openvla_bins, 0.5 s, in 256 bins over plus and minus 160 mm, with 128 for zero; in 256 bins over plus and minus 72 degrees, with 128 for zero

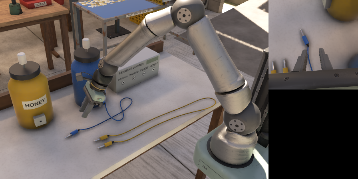R -206 92 1076, -49 81 33, -41 -54 74, 28. Base. Camera 786, 3 -81 -58

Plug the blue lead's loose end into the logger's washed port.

105 159 114 130 101 108 64 128 128 128
